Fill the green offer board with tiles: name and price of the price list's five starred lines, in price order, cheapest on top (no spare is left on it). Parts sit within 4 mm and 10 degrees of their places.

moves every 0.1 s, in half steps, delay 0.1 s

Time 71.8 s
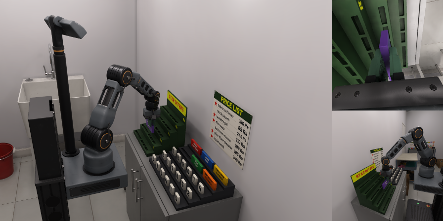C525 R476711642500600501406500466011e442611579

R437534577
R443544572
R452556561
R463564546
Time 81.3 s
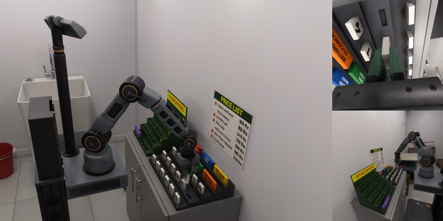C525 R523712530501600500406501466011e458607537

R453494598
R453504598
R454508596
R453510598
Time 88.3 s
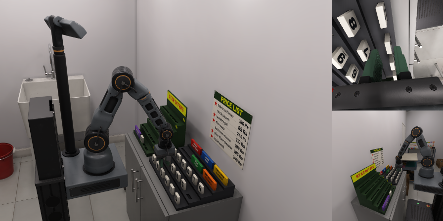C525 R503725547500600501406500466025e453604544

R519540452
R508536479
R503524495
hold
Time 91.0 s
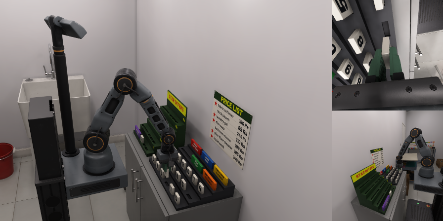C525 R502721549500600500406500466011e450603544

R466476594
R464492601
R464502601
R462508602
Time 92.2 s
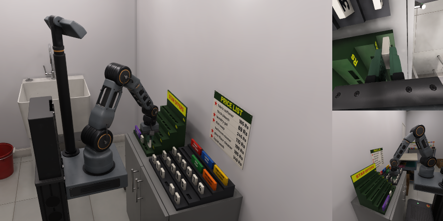C525 R477720614500600500406500466011e442606570

R467530596
R471542585
R482546556
R493540525
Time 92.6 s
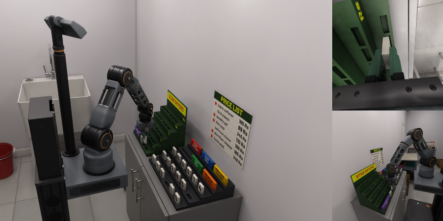C525 R471728631500600500406500466011e443613583

R498524507
R498510501
hold
hold
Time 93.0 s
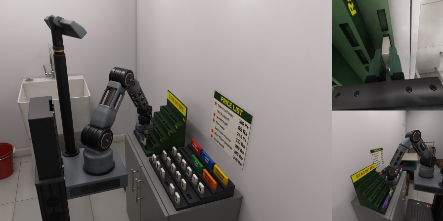C525 R470731632500600501406500466011e444615585

hold
R500504500
R500506500
R500508500
R500510500
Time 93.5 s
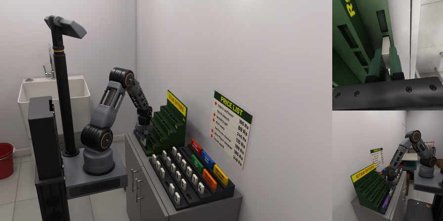C525 R470733632500600501406500466011e444616585

R502512499
R503512500
R500512500
R500510500
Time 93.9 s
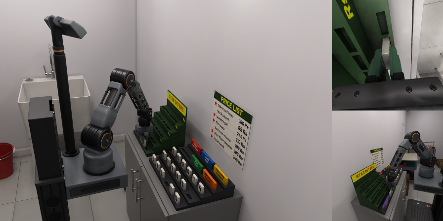C525 R470735632500600501406500466011e445617587

R500506500
hold
hold
R500500500500500500514
hold
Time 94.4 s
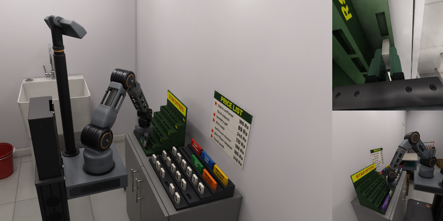C525 R470736632500600501406500466012e445618587

hold
hold
hold
hold
R500490500
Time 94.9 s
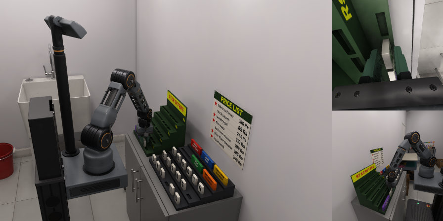C525 R470736632500600501406500466025e445618587

R500474500
R502456490
R509442474
R519446452
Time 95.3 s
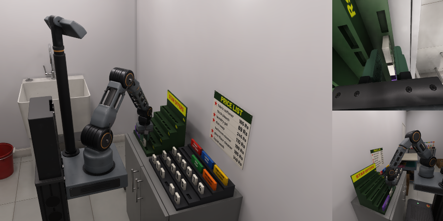C525 R471729631500600501406500466025e443612581

R529466427
R534484411
R537492406
R537494406
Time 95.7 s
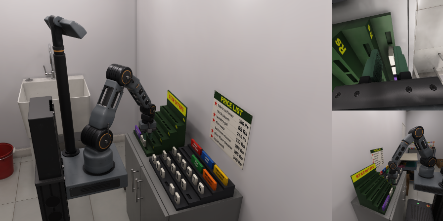C525 R478722614500600501406500466025e443606569

R537496406
R534510411
R529530427
R520544450
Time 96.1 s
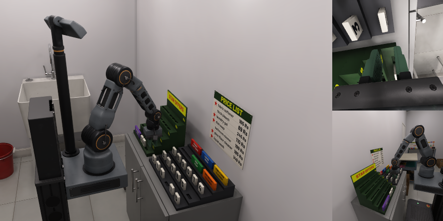C525 R485723595500600501406500466025e447605562

R510544475
R503532492
hold
hold
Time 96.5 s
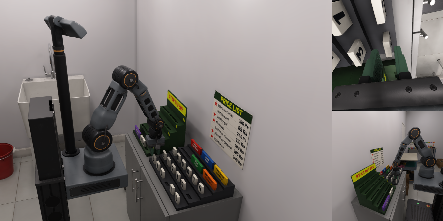C525 R487731590500600501406500466025e452608564

R500500500
hold
R500508500
R500520500
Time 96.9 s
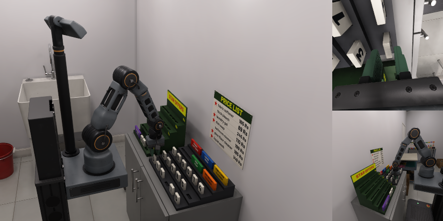C525 R487731590500600501406500466025e452608564

R500528500
R500530500
R499522498
hold
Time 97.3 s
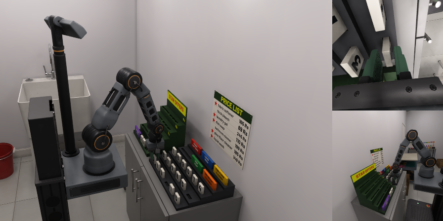C525 R487737590500600500406500466025e456611567

hold
R500500500502500499475
hold
R500500500500500500500
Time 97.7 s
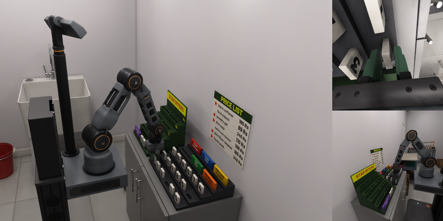C525 R487737590500600501406501466023e456611567

hold
hold
hold
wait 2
R500482500
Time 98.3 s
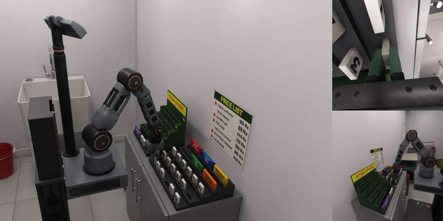C525 R487737590500600501406500466011e456611567

R498464501
R494450511
R488446529
R479460555
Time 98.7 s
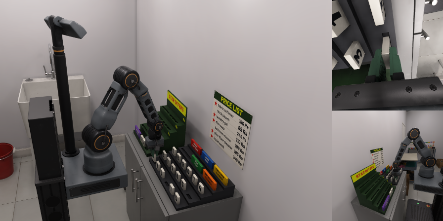C525 R486727593500600501406501466011e449606564

R470482577
R465496587
R465502590
R468510584
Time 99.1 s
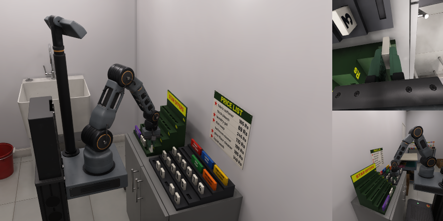C525 R480725609500600500406500466011e445608571

R471518573
R482528546
R493530519
R500520506
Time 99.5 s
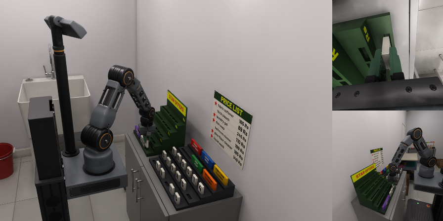C525 R474730621500600501406500466011e445612579

hold
hold
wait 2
R499500498
R499504498
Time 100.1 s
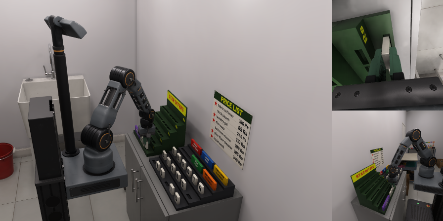C525 R474731622500600501406500466011e446612580

R500508500
R502510499
R502510499
R500512500
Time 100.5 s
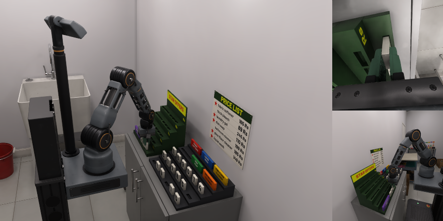C525 R474733622500600501406500466011e446613581

R500512500
R500510500
R500510500
hold
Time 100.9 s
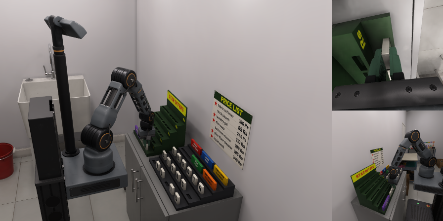C525 R474735622500600501406500466011e447615582

hold
hold
R500500500500500500514
hold
hold
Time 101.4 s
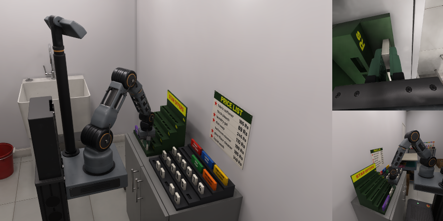C525 R474736622500600501406500466012e447615582

hold
hold
hold
R500490500
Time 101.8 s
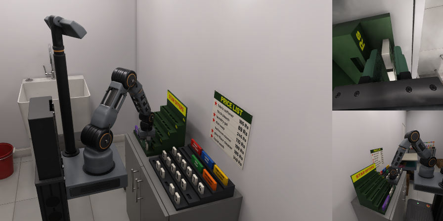C525 R474736622500600501406500466025e447615582

R502472499
R511456488
R532446469
R551450452
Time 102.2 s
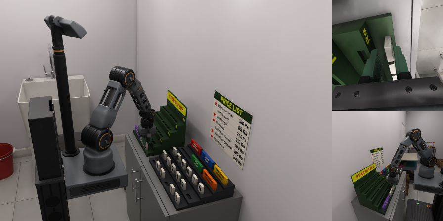C525 R477727619500600501406500466025e446610576

R566462439
R574472432
R577478430
R578482428
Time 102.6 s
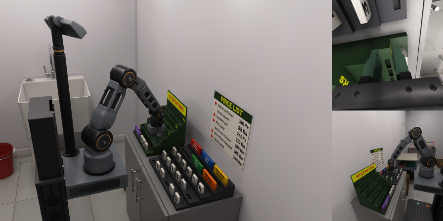C525 R493720605500600501406500466025e449608566

R578486428
R578488428
R578488428
R578488428
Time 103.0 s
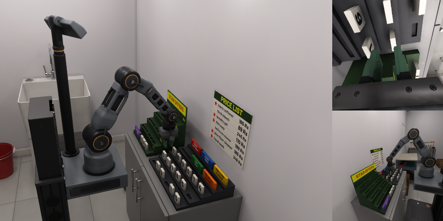C525 R512717587500600501406500466025e456608560

R580488430
R580488430
R578488428
R577488430
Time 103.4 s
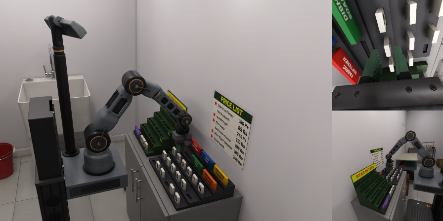C525 R528715574500600501406500466025e463612554

R577486430
R578486428
R577488430
R577488430
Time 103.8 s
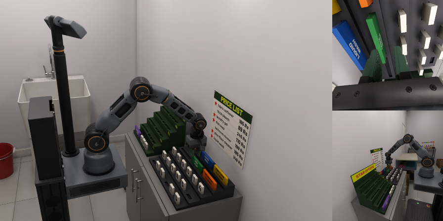C525 R545712558500600501406500466025e472618548

R577488430
R577492430
R578496428
R575506431
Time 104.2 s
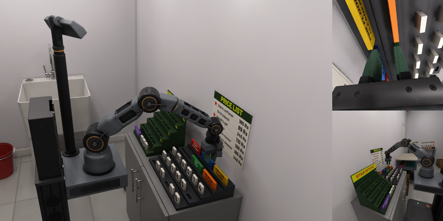C525 R562710543500600501406500466025e483629541

R574518435
R556528451
R530536474
R512528492
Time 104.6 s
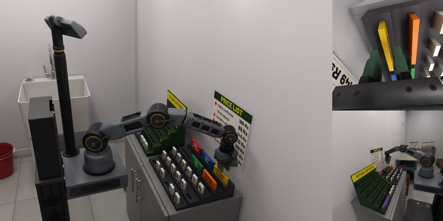C525 R574716532500600501406500466025e492645537

hold
R500502500
hold
hold
